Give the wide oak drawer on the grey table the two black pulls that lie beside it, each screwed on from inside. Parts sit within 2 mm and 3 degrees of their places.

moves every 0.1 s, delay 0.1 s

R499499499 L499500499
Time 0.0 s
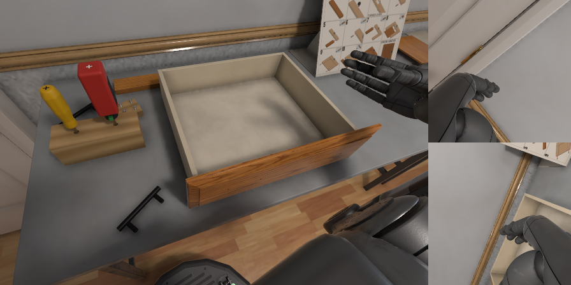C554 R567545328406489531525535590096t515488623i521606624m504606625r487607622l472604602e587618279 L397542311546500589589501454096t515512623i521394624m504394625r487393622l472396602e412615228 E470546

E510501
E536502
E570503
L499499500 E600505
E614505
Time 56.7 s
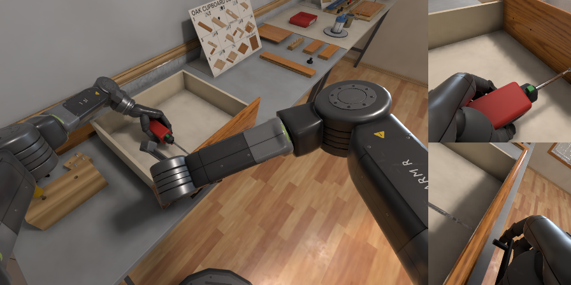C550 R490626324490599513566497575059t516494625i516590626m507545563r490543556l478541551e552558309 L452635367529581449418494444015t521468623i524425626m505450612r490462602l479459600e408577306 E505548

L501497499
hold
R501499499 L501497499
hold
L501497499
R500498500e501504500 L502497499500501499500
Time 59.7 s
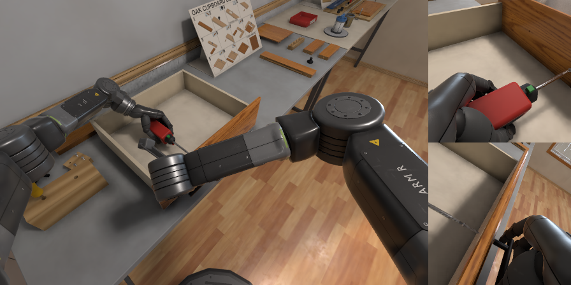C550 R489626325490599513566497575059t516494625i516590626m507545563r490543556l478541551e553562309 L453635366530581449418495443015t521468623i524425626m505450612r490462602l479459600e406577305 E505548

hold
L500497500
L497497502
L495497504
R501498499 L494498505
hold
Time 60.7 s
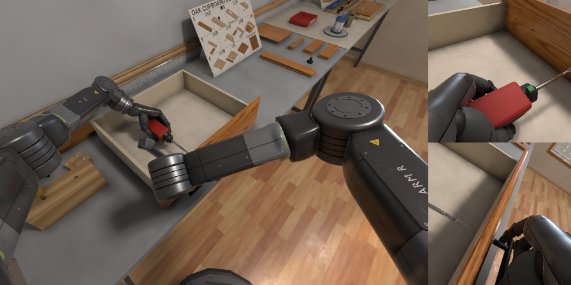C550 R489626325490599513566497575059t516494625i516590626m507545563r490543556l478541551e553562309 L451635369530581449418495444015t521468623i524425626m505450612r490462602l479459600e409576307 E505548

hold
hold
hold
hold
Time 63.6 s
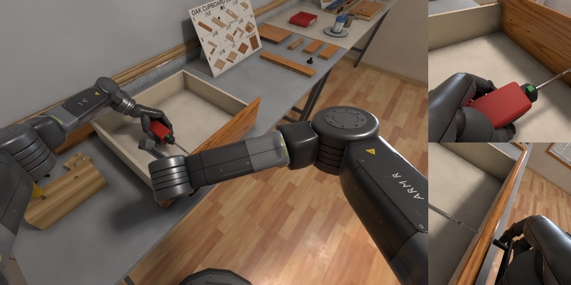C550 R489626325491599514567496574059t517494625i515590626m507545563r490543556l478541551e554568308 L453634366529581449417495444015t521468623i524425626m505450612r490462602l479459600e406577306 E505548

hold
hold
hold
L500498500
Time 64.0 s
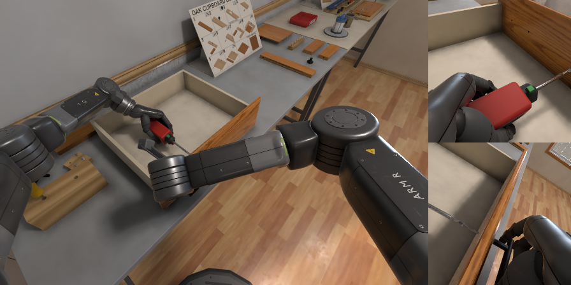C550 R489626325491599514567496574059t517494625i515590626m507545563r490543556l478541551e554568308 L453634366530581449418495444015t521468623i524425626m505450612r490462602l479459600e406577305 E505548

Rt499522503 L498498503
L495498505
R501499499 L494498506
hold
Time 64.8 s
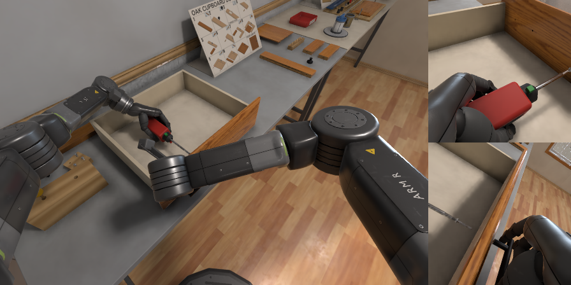C550 R489626325491599514567496574059t516494625i515590626m507545563r490543556l478541551e554568308 L451634369530581449418495444015t521468623i524425626m505450612r490462602l479459600e410576307 E505548

hold
hold
hold
R502499498500500501500 L504497497
R504499497 L506497495
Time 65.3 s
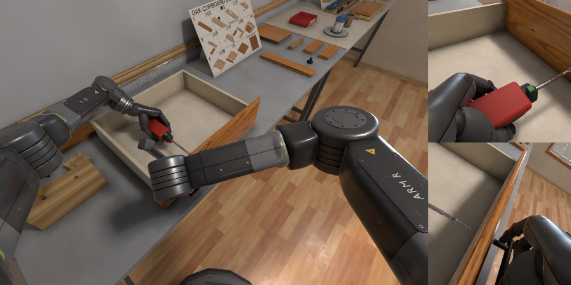C550 R489626325491599514567496574059t516494625i515590626m507545563r490543556l478541551e554568308 L451635369530581449418495444015t521468623i524425626m505450612r490462602l479459600e410576307 E505548

R504499497499499501500 L506498495
hold
hold
hold
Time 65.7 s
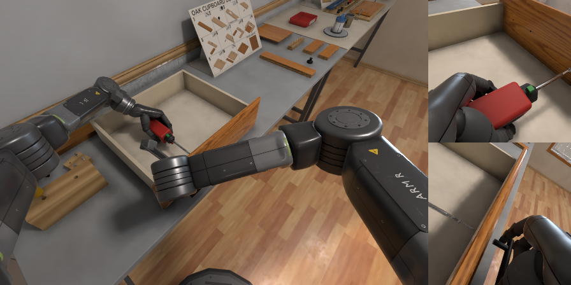C550 R490626324489599513566498575059t516494625i515590626m507545563r490543556l478541551e555568308 L453635368530581449418495444015t521468623i524425626m505450612r490462602l479459600e408577307 E505548

R500498499 L501497498
L502497497500501501500
R500498499
hold
hold
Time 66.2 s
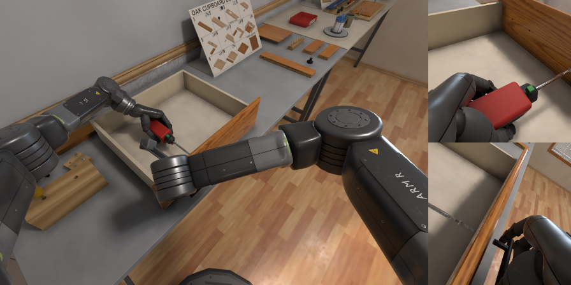C550 R490626324489599513566498575059t516494625i515590626m507545563r490543556l478541551e555568308 L453635367529581448417494444015t521468623i524425626m505450612r490462602l479459600e408576307 E505548

R501499499
hold
R500499499
R500499500 L502498498
L503498497500499500500
L503498497
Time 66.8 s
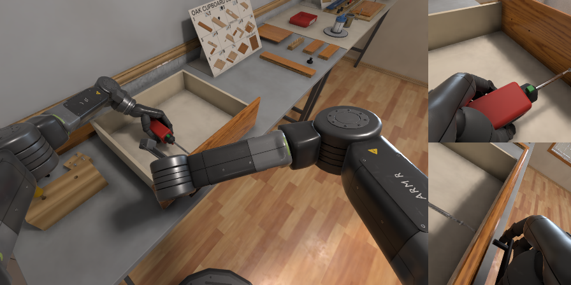C550 R490626325489599513566498575059t516494625i515590626m507545563r490543556l478541551e555568308 L453635367529581448417494444015t521468623i524425626m505450612r490462602l479459600e408576307 E505548

R500498499
L502497498501500499500
hold
hold
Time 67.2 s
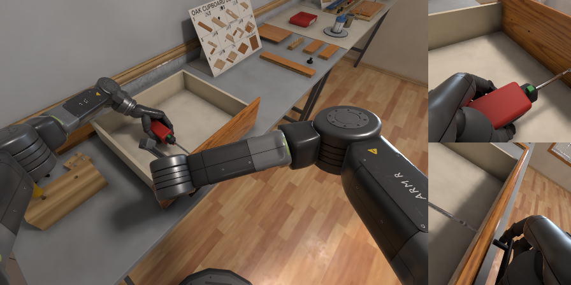C550 R489626325489599513566498575059t516494625i515590626m507545563r490543556l478541551e554568308 L454635366530581449417495444015t521468623i524425626m505450612r490462602l479459600e407577306 E505548

hold
Re500505499 L503498496
R500499500 L506498493
Re500510498 L508498492
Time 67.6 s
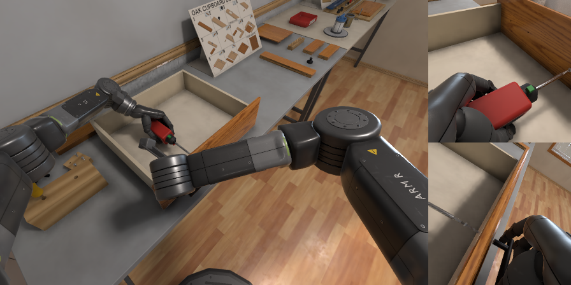C550 R489626325489599512566498575059t516494625i515590626m507545563r490543556l478541551e555569308 L455635365530581449417495444015t521468623i524425626m505450612r490462602l479459600e405577305 E505548

R500498500501501500500 L508497492
R500499499e499509498 L507498493
R500498500501500500500 L507498493
R500499500 L506498494
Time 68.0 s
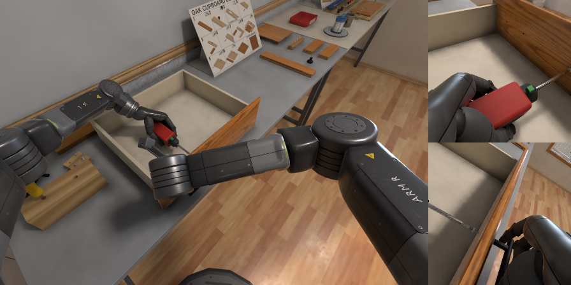C550 R489626325490599513567497574059t516494625i515590626m507545563r490543556l478541551e554572307 L457634363530581449417495444015t521468623i524425626m505450612r490462602l479459600e403577303 E505548

R500498500 L506497494
L504497496
R499498500 L503497497
hold
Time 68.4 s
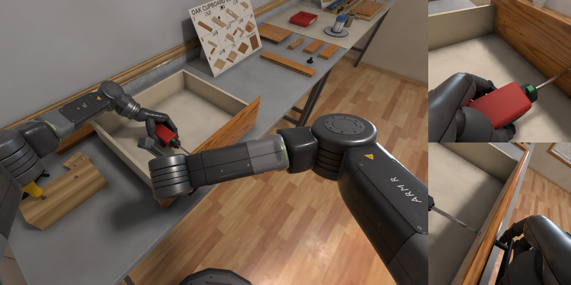C550 R489626325490599513567497575059t516494625i515590626m507545563r490543556l478541551e554572307 L458634362530581449418495443015t521468623i524425626m505450612r490462602l479459600e402577303 E505548

hold
R500498499
hold
hold
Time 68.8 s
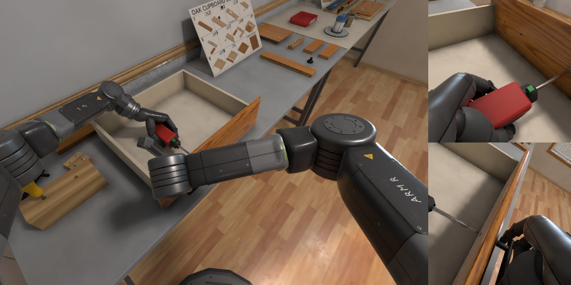C550 R488626326490599513567497574059t516494625i515590626m507545563r490543556l478541551e554572307 L458634362530581449418495443015t521468623i524425626m505450612r490462602l479459600e402577303 E505548

R501499499
hold
hold
L504498497
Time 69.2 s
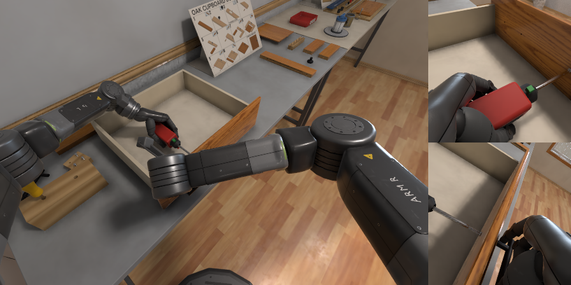C550 R488626326490599513567497574059t516494625i515590626m507545563r490543556l478541551e554571307 L458634362530581449418495443015t521468623i524425626m505450612r490462602l479459600e402577303 E505548

L504498496
hold
hold
hold
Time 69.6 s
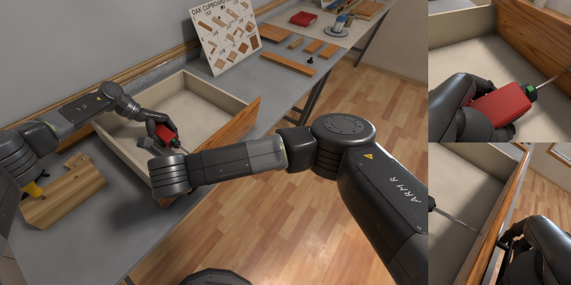C550 R489626326490599513567497574059t516494625i515590626m507545563r490543556l478541551e554571307 L458634362530581449418495443015t521468623i524425626m505451612r490462602l478459600e402577302 E505548

hold
R500499499
hold
hold
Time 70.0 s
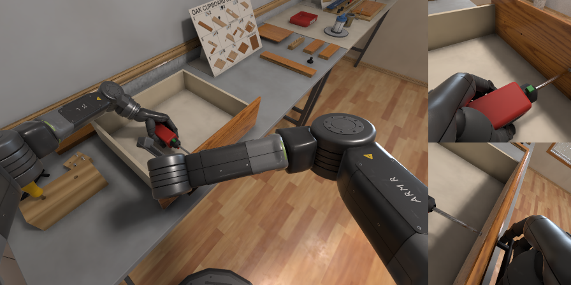C550 R488626326490599514567497574059t516494625i515590626m507545563r490543556l478541551e554571307 L458634362530581449418495443015t521468623i524425626m505451612r490462602l478459600e402577302 E505548

hold
hold
hold
hold
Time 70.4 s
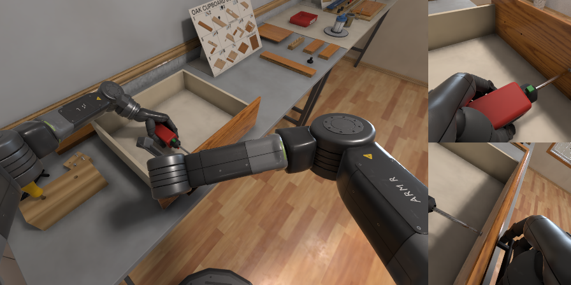C550 R488626326490599514567497574059t516494625i515590626m507545563r490543556l478541551e554571307 L458634362530581449418495443015t521468623i524425626m505451612r490462602l478459600e402577302 E505548

L505497497
hold
hold
R501499499
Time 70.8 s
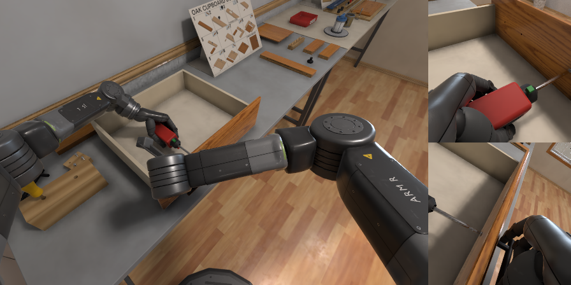C550 R488626326490599514567497574059t516494625i515590626m507545563r490543556l478541551e554571307 L458634362530581449418495443015t521468623i524426626m505451612r490462602l478459600e402577302 E505548

hold
hold
hold
hold
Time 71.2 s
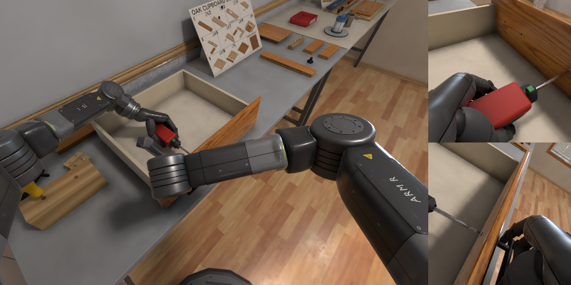C550 R488626326490599514567497574059t516494625i515590626m507545563r490543556l478541551e554571307 L458634362530581449418495443015t521468623i524426626m505451612r490462602l478459600e402577302 E505548

hold
hold
R500499499
hold
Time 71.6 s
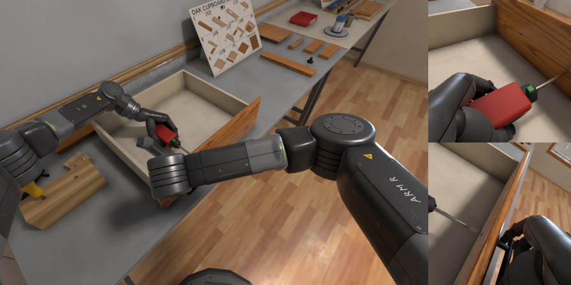C550 R488626326490599514567497574059t516494625i515590626m507545563r490543556l478541551e554571307 L458634362530581449418495443015t521468623i524426626m505451612r490462602l478459600e402577302 E505548

hold
R501499499
hold
hold
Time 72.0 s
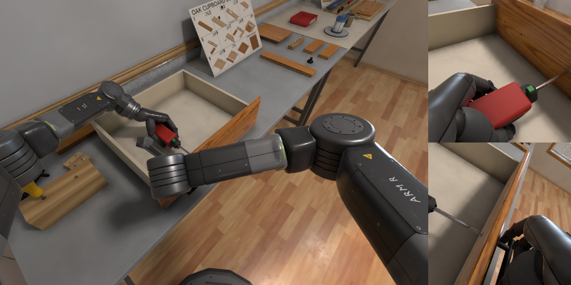C550 R488626326490599514567497574059t516494625i515590626m507545563r490543556l478541551e554571307 L458634362530581449418495443015t521468623i524426626m505451612r490462602l478459600e402577302 E505548

hold
L505498496
hold
hold
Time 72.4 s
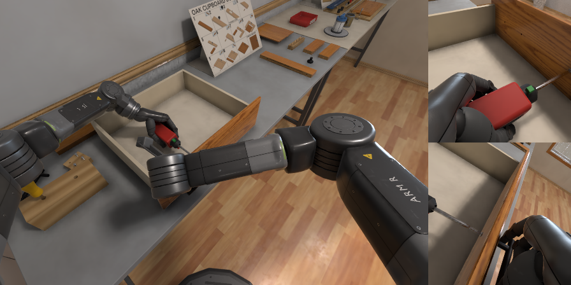C550 R488626326490599514567497574059t516494625i515590626m507545563r490543556l478541551e554571307 L458634362530581449418495443015t521468623i524426626m505451612r490462602l478459600e402577302 E505548

hold
hold
hold
hold
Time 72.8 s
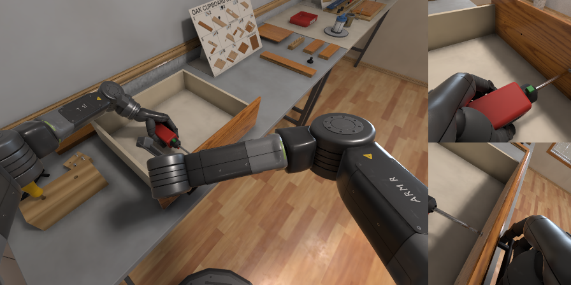C550 R488626326490599514567497574059t516494625i515590626m507545563r490543556l478541551e554571307 L458634362530581449418495443015t521468623i524426626m505451612r490462602l478459600e402577302 E505548

R500499499
hold
L505497496
hold
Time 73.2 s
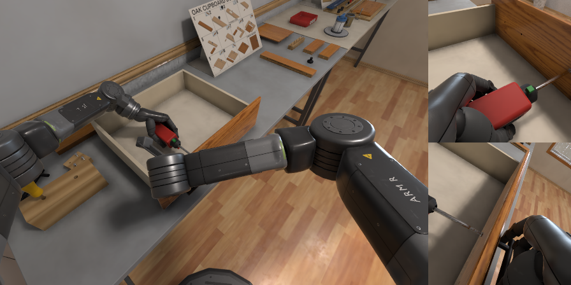C550 R488626326490599514567497574059t515494625i515590626m507545563r490543556l478541551e554571307 L458634362530581449418495443015t521468623i524426626m505451612r490462602l478459600e402577302 E505548

hold
R501499499
hold
hold
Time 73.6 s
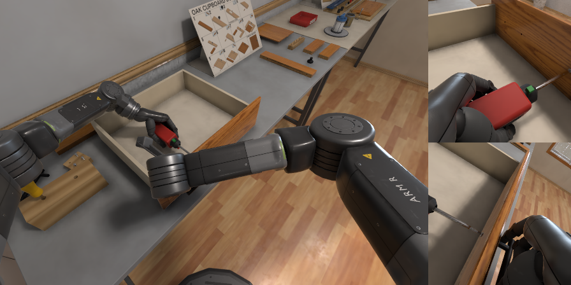C550 R488626326490599514567497574059t515494625i515590626m507545563r490543556l478541551e554571307 L458634362530581449418495443015t521468623i524426626m505451612r490463602l478459600e402577302 E505548

hold
hold
hold
hold
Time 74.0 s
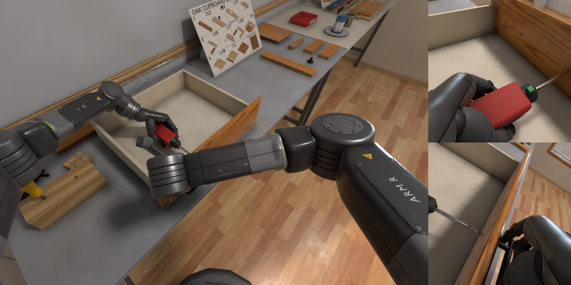C550 R488626326490599514567497574059t515494625i515590626m507545563r490543556l478541551e554571307 L458634362530581449418495443015t521468623i524426626m505451612r490463602l478459600e402577302 E505548

hold
R501499499
hold
hold
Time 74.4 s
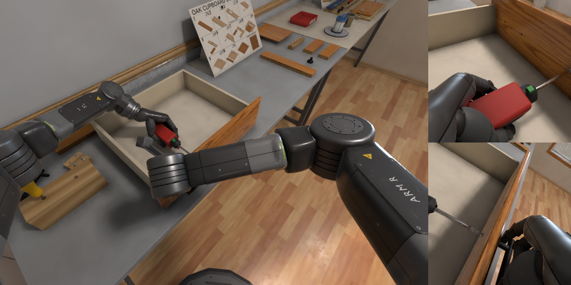C550 R488626326490599514567497574059t515494625i515590626m507545563r490543556l478541551e554571307 L458634362530581449418495443015t521468623i524426626m505451612r490463602l478459600e402577302 E505548

hold
R500499499
hold
hold
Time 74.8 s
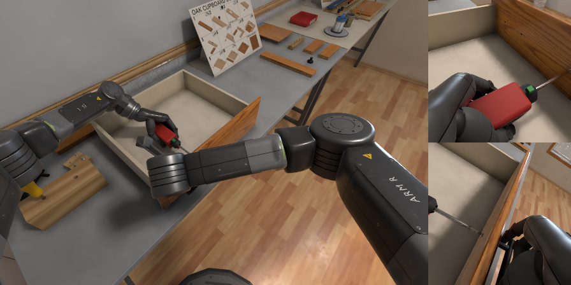C550 R488626326490599514567497574059t515494625i515590626m507545563r490543556l478541551e554571307 L458634362530581449418495443015t521468623i524426626m505451612r490463602l478459600e402577302 E505548

R501499499
hold
hold
hold
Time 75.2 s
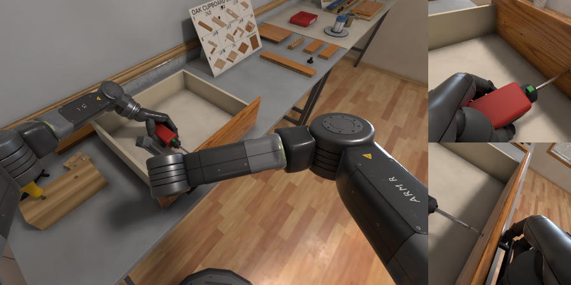C550 R488626326490599514567497574059t515494625i515590626m507545563r490543556l478541551e554571307 L458634362530581449418495443015t521468623i524426626m505451612r490463602l478459600e402577302 E505548

L506498495
hold
hold
hold
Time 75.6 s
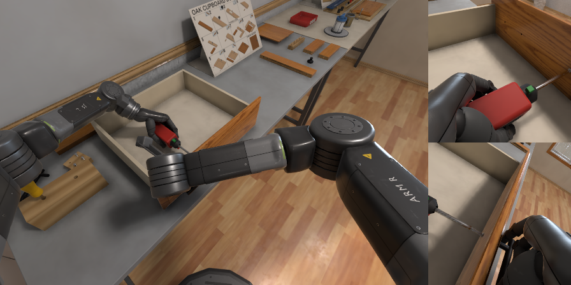C550 R488626326490599514567497574059t515494625i515590626m507545563r490543556l478541551e554571307 L459634362530581449418495443015t521468623i524426626m505451612r490463602l478459600e402577302 E505548

R500499499
hold
hold
hold
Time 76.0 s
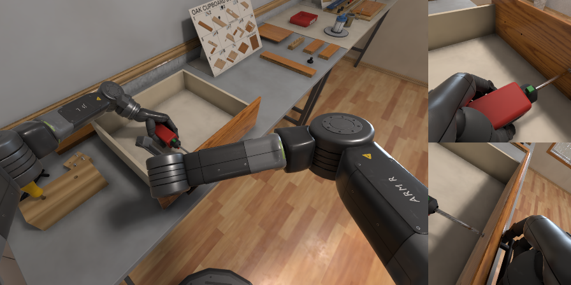C550 R488626326490599514567497574059t515494625i515590626m507545563r490543556l478541551e553571307 L459634362530581449418495443015t521468623i524426626m505451612r490463602l478459600e402577302 E505548

hold
hold
R500499499
hold
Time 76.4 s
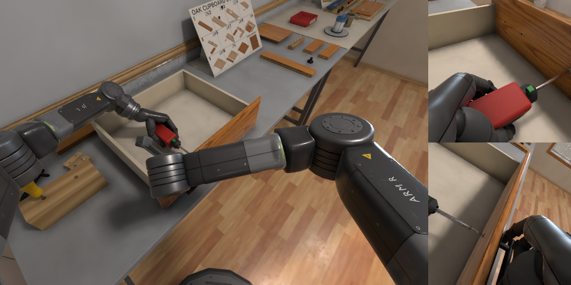C550 R488626326490599514567497574059t515494625i515590626m507545563r490543556l478541551e553571307 L459634362530581449418495443015t521468623i524426626m505451612r490463602l478459600e402577302 E505548

hold
hold
hold
hold
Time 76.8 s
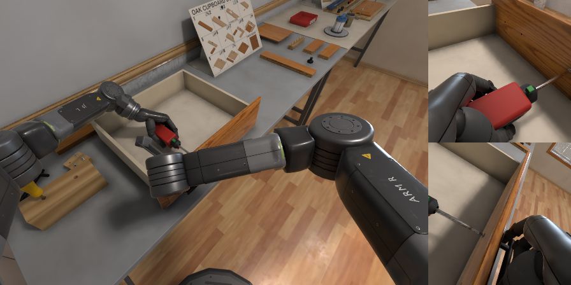C550 R488626326490599514567497574059t515494625i515590626m507545563r490543556l478541551e553571307 L459634362530581449418495443015t521468623i524426626m505451612r490463602l478459600e402577302 E505548

R501499499 L507497495
hold
hold
R500499500
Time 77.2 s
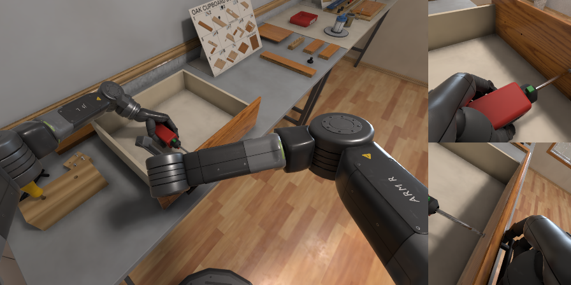C550 R488626326490599514567497574059t515494625i515590626m507545563r490543556l478541551e553571307 L459634361530581449418495443015t520468623i524426626m505451612r490463602l478459600e402577302 E505548

hold
hold
hold
hold
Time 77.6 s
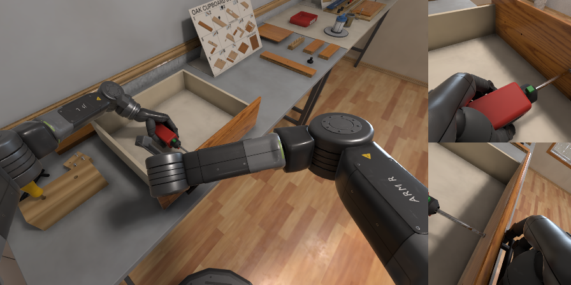C550 R488626326490599513567497574059t514494625i514590626m507545563r490543556l478541551e553571307 L459634362530581449418495443015t520468623i524426626m505451612r490463602l478459600e402577302 E505548

hold
hold
hold
R500499500
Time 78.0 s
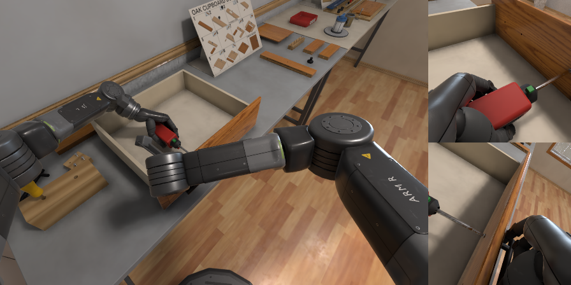C550 R488626327490599514567497574059t514494625i514590626m507545563r490543556l478541551e553571307 L459634362530581449418495443015t520468623i524426626m505451612r490463602l478459600e402577302 E505548

hold
hold
hold
R500499499
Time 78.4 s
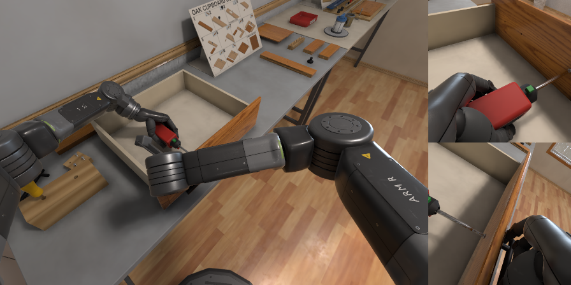C550 R487626327490599513567497574059t514494625i514590626m507545563r490543556l478541551e553571307 L459634362530581449418494443015t521468623i524426626m505451612r490463602l478460600e402577302 E505548

hold
hold
hold
hold
L507498495
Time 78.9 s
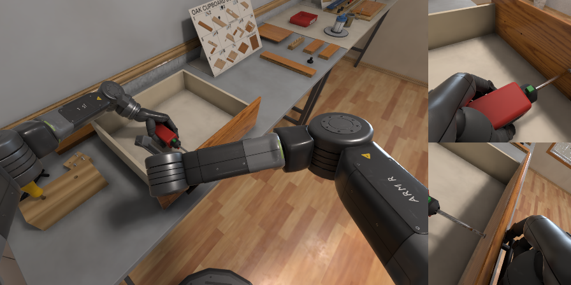C550 R487626327490599514567496574059t514494625i514590626m507545563r490543556l478541551e553571307 L459634361530580449418494443015t521468623i524426626m505451612r490463602l478460600e402577302 E505548

Rt503522503i502478500
hold
hold
L507497495501501500500
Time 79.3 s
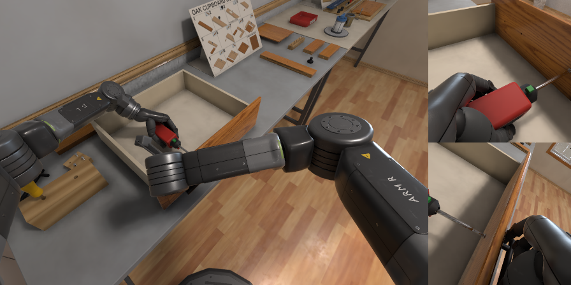C550 R487626326490599513567496574059t514494625i514591626m507545563r490543556l478541551e553571307 L459634361530580449418494443015t520468623i524426626m505451612r490463602l478460600e402577302 E505548

L504497498
R501499499 L499497503
R502499499 L494490505503502500500
L489476504505503501500
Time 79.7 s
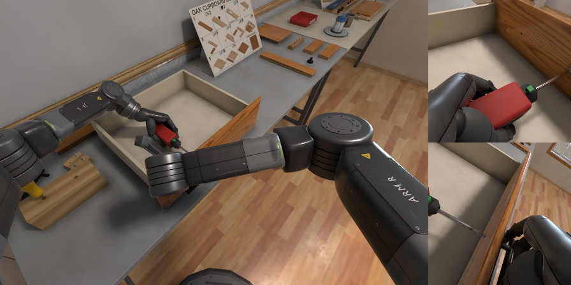C550 R487626327490599514567496574058t515495625i514591626m507545563r490543556l478541551e553571307 L458634362529581449418494443015t521468623i524426626m505451612r490463602l478460600e403577303 E505548

L483461501509505503500
L477454499514507505500
L472454497517508506500
R501499499 L468456497518509506500
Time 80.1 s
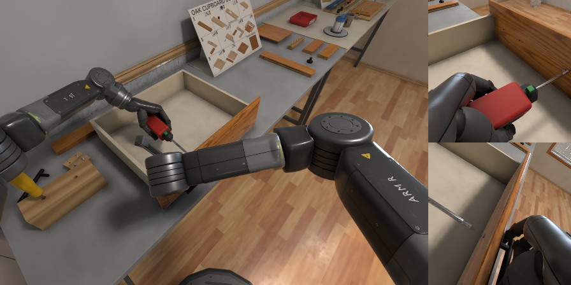C550 R487626327490599514567496575059t515494625i515590626m507545563r490543556l478541551e553571307 L451622363522588458414497449015t521468623i524426626m505451612r490463602l479460600e394568300 E505548

L466461497517509506500
L466464497517509506500
L465467496517508506500
L466468495518508506500
